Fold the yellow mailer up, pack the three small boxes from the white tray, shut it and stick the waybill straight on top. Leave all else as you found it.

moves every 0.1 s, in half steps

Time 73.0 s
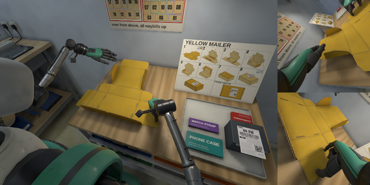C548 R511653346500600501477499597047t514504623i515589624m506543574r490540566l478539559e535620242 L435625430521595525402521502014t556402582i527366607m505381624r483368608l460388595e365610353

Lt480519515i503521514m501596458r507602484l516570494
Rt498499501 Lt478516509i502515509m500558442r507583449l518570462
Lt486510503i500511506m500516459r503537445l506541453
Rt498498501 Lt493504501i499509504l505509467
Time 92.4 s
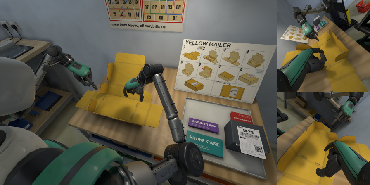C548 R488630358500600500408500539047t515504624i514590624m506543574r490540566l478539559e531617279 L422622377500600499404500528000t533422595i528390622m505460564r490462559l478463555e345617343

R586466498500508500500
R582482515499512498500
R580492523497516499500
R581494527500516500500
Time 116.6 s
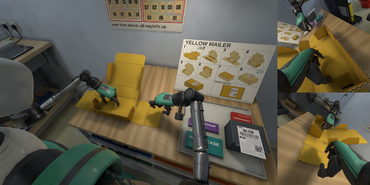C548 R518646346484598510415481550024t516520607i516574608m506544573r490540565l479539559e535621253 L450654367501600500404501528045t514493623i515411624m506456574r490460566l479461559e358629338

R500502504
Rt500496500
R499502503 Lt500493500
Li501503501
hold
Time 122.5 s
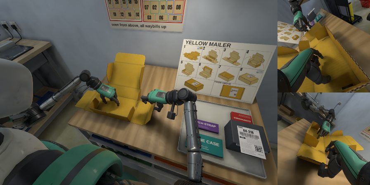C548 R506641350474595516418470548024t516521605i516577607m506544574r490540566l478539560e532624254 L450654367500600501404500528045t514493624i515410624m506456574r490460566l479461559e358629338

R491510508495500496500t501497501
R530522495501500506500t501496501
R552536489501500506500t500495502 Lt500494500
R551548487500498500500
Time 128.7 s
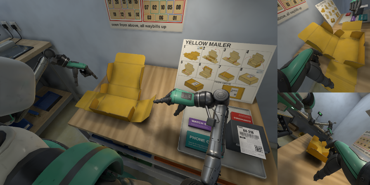C548 R524627336450585518420447529071t515488623i515605624m506544574r490540566l479539560e535621252 L416625390513595472411500455072t515512623i516395624m506456574r490460566l479461559e340619339

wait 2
Ri501501500m500500502
Ri502501500m499502516r500499506l500499502
Ri504501500m498516537r499503529l502496516
Ri505500500m498548546r497535553l498514541
Rm499558533r495558548l493550545
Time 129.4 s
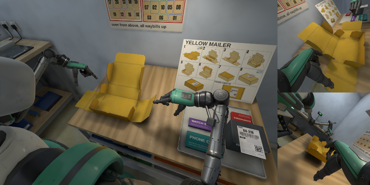C548 R524627336450585518420447529079t515488623i519605624m504559612r489543597l480536579e535621252 L416625390513595472411500455072t515512623i516395624m506456574r490460566l479461559e340619339

Rm500541514r498555526l492563526
Rm500520501r501536504l494548503
Rm500508500r501518498l500522494
Rm500506500
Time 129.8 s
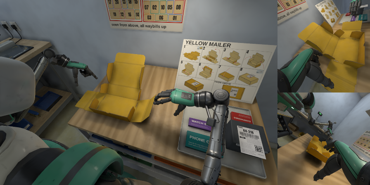C548 R524627336450585518420447529096t515488623i521602626m504603625r488603623l472599605e535621252 L416625390513595472411500455072t515512623i516395624m506456574r490460566l479461559e340619339

Rl500505497
hold
hold
hold
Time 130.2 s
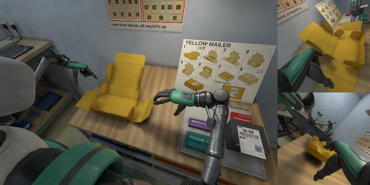C548 R524627336450585518420447529096t515488623i521602626m504606626r487607622l472604602e535621252 L416625390513595472411500455072t515512623i516395624m506456574r490460566l479461559e340619339

Rl501499501
hold
Rl501500500 L499504503499498498500
Rl500501499 L500526512494488494500
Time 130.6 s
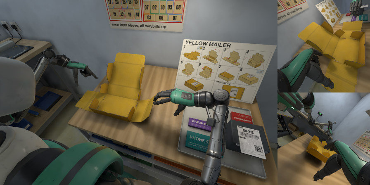C548 R524627336450585518420447529096t515488623i521602626m504606626r487607622l473603603e535621252 L416626390515595472411500454072t515512623i516395624m506456574r490460566l479461559e340619338

L498552520488476489500
Rl499502499 L499564522486470485500
L501562516488468484500
L505558511488468484500
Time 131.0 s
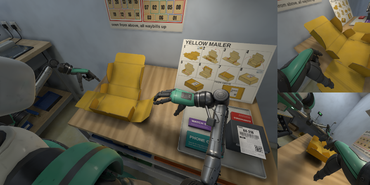C548 R524627336450585518420447529096t515488623i521602626m504606626r487607622l472604603e535621252 L417638394531589467423503436072t515512623i516395624m506456574r490460566l479461559e339625332

L506554506488468484500
L509550504486468485500
L514548500487470487500
L529544494492482491500
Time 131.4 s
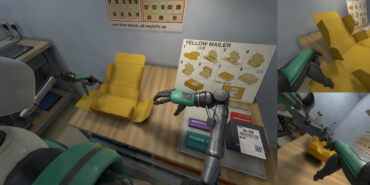C548 R524627336450585518420447529096t515488623i521602626m504606626r487607622l472604602e535621252 L420648395547582467439503421072t515512623i516395624m506456574r490460566l479461559e339631324

L542538484
L547524480
L544510480
L536500482
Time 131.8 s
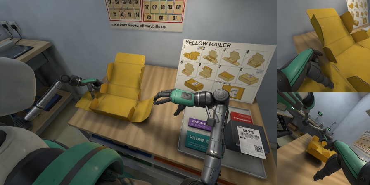C548 R524627336450585518420447529096t515488623i521602626m504606626r487607622l472604602e535621252 L429653391547582467440503420072t515512623i516395624m506456574r490460566l479461559e343635322

L527500483502500499500
L516508488503500498500
L508518490507504496500
L505516492509506492500
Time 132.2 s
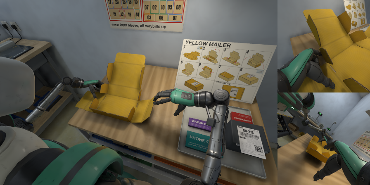C548 R524627336450585518420447529096t515488623i521602626m504606626r487607622l472604602e535621252 L432654389549582469439507421074t519514622i515395624m506456574r490460566l479461559e344636320

L502516492509508492500
L501516494508506495500t494496501
Lt491496501
Lt488495501
Lt487494501
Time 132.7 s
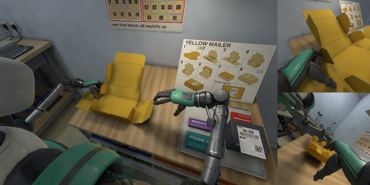C548 R524627336450585518420447529096t515488623i521602626m504606626r487607622l472604602e535621252 L432654388550581469437510423075t523515622i515395624m506456574r490460566l479461559e344636320

Lt485494501
L502522496t485493501
L501528497t484493501
L501530497t482492501
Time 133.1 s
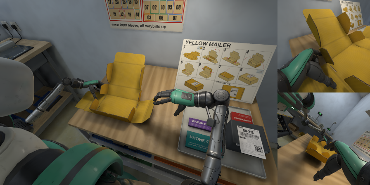C548 R524627336450585519420447529096t515488623i521602626m504606626r487607622l472604602e535621252 L432654389550581469437510423075t523515622i515395624m506456574r490460566l479461559e344636320

L501532494t481491501
Lt478490501
R499500503 Lt477490501
Lt475489500
Lt474489500
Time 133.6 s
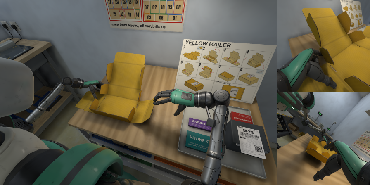C548 R524627336450585519420447529096t515488623i521602626m504606626r487607622l472604602e535621252 L432654389549581468437508423075t523515622i516395624m506456574r490460566l479461559e344636320

L503528493508502495500t474488500
L504522491515512490500t474488500
L508514486521520485500
L507512484525520480500t474488500
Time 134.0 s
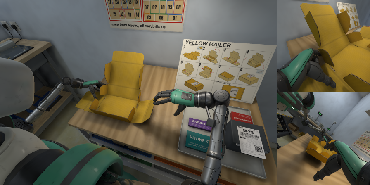C548 R524627336450585519420447529096t515488623i521602626m504606626r487607622l472604602e535621252 L433653387550580468433513427073t522513623i514395624m506456574r490460566l479461559e344636320

L505512485527518476500
L502514487526514477500i502499500
L501518490524510478500t474490499
L499520491522508479500
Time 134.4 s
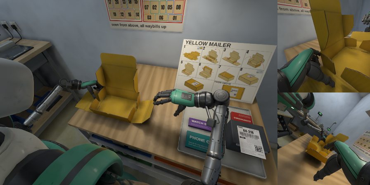C548 R524627336450585519420447529096t515488623i521602626m504606626r487607622l472604602e535621252 L433650385558577473430530436071t520511623i515394623m506456574r490460566l479461559e343638316

L499522494522508482500t473491498
L500526496517504485500
L503528498t472493496
Lt472494496
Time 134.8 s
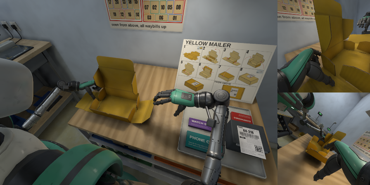C548 R524627336450585519420447529096t515488623i521602626m504606626r487607622l472604602e535621252 L432649384562575476430538439069t519509624i515394623m506456574r490460566l479461559e343638313

Lt472495496
Lt472495496
Lt473496496i501501501
Lt473497496
L506530501t474498496
hold
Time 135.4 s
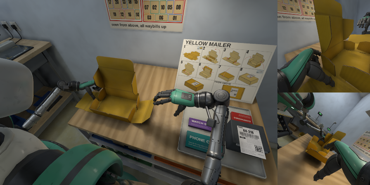C548 R524627336450585519420447529096t515488623i521602626m504606626r487607622l472604602e535621252 L432649384562575476431538439070t519510624i516395624m506456574r490460566l479461559e343639314

Lt475499496
hold
Lt476499497
Lt477500497i499500500
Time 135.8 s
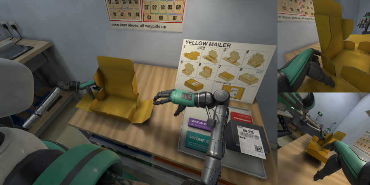C548 R524627336450585519420447529096t515488623i521602626m504606626r487607622l472604602e535621252 L432649385562575476431538439071t520511624i516395624m506456574r490460566l479461559e343639314

Lt476500496
Lt476501496
R503506501t500507502i501500500m500497500r500497500l500498501 Lt475500496
R518536484500500504500t500509502i500498500m500492500r500492500l500494503 Lt474500496
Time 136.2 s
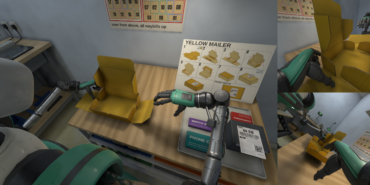C548 R525628335450585519420447529096t515491624i521600626m504605626r487605622l472603603e535621252 L432648385562575476431538439072t520511623i515394624m506456574r490460566l479461559e343639314

R535566469502500511500t500508501i500498500m500488500r500489500l500492504 Li501501500
R532576468504498514500t500505500i500500499m500496500r500495500 Lt474501495
R519568481504498514500t499505500i500500499m500495500r500494500l500495502
R493556497t499509500i500497498m500492500r500491500l501493503 Lt473501495
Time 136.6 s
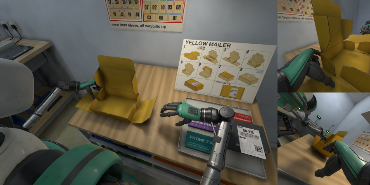C548 R530642329442579521426438527080t515499625i521594628m504596626r487595622l472595607e532624248 L433648385562575476431538439071t519512623i515395623m506456574r490460566l479461559e343639314

R471542511t500501500i500507498m500500499r500498500l500501500 Li500501501
R445524522t500507501i500504499m500499500r501500500l500501500 L500532500508504495500t474501495i500503501
R430508527t500502500i500503499m500497500r500498500l500498501 Li500505501
R426486529i500493499 Li500506501
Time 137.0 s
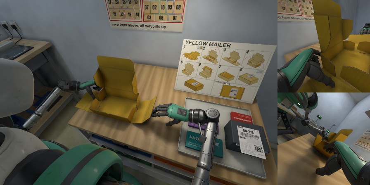C548 R518646333442579521426439527073t515505625i521597626m504591625r488591622l472593608e528629248 L433648385562575476430538440070t519511623i515398624m506456574r490460566l479461559e343639314

R431468526t500500499i500491499 Lt473502494
R438456525i500502500 Li501503501
R442454524t500508500i500501501m500497500r500498500l500498501e499502503 Li501504501
R444462523t501515500i500496501m500494500r500498500 Lt473503494i501505502
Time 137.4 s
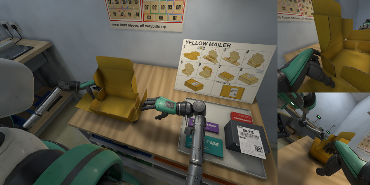C548 R505637337443579521425439527066t515509625i521593626m504587625r487588622l472590609e526630248 L433648384562575476430538439068t519512623i516401625m506456574r490460566l479461559e343639314

R447476521t501521498i500490500m500493499 Lt474503494i500505501
R450486522t501518498i500491500m500494499 Li500505501
R452492521t499491500i500506499m500501500r500497500l500498500 Lt475504495i500504501
R452498521i500504499 Lt476504495
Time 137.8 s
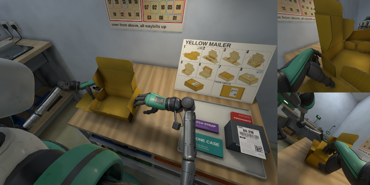C548 R495634341442579521426439527049t515520624i521585626m504582625r488586622l472587610e525632250 L433648385562575476430538440067t520512623i515405626m506456574r490460566l479461559e343639314

R452502521t499487501i500498499m500500501r500495500l500496500 Li501503501
R449508520t500494500i500501499m500501500r500499500l500500499
R449514520t500499500i500500499m500499500r500499500l500499500 Lt476504495i501503501
R455524519
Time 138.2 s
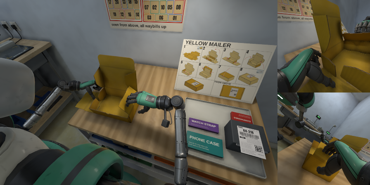C548 R485635344442579521426438527056t515511624i521582625m504581625r488584622l472586609e522634252 L433649385562575476430538440068t521513623i516404626m506456574r490460566l479461559e343639314

R463532516t500503500i500498500m500498500r500497500l500496500 Lt474503494
R478538514t500504500m500500501 Lt472503494i501503501
R491536512499502503500t501510499i500494500m500499500 Lt471502493i500503500
R497532511t501510499i500495500m500498500r500494500l500495500 Lt473503494i500503500
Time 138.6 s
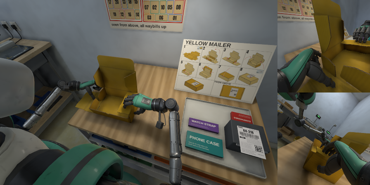C548 R481641346441578521427437527048t515517624i521579625m504581625r488581622l472582609e519636253 L433648385562575476430538439068t520512623i515404626m506456574r490460566l479461559e343639314

R498526508500500500500t500504500i500497501m500498500 L501530497508502495500t474502494i500502500
R496520505496500490500t500503500i500495500m500496500r500493500l500494500 Lt474502494i501500500
R491514501494500483500t499494501i500500501m500498501r500501500l500502500 Lt475502495
R486508497491500478500m500499500r500503500 Lt477502495
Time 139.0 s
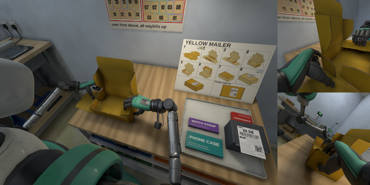C548 R480644346447582520422443528046t515518624i521578626m504579625r487577622l472578609e519636253 L433648384562575477431539439067t520512623i515404626m506456574r490460566l479461559e343639314

R484508493490500476500t500492500i500502500m500502500r500505500l500506500 Lt480503496i501501501
R488506491490506476500i500502500m500502500r500505500 Lt479502496
R491504489490514476500t500498500r500503500 Lt481503496
R492504486489516479500r500501500 Lt481502496
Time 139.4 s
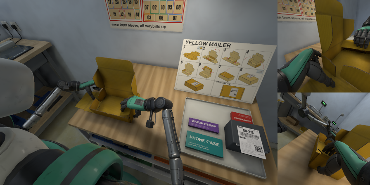C548 R478644344463591517417459537055t515512624i521582626m504583625r487582622l472583609e523633251 L432649385562575477430539440067t521512623i516403626m506456574r490460566l479461559e343639314

R493504488489516479500t500501500i500499499m500499500r500499500 Lt482502497
R494504490489518479500m500498500 Lt484501498i500501500
R493504488488518477500t500496500i501503500m500501500r500503500l500505500 L504530500t484500498i500500499
R493506488487522482500t500494500i501505500m500503500r500506500l501504500 L503530498t485500498i500498499
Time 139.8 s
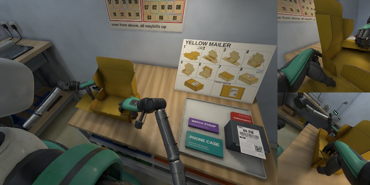C548 R477644341478597514417474550059t515511624i521584625m504587625r487584622l472586609e526631249 L432649385562575477430539440067t523511623i516404626m506456574r490460566l479461559e343639314

R493506488487528487500i501506500r501506500 Lt487499499
R493504488488530489500i500503500r501504500 L505530497t487498500
R492504491487530487500i499500500l500501500 Lt488497500
R491504494487530487500m501495500 Lt490497500i500501500
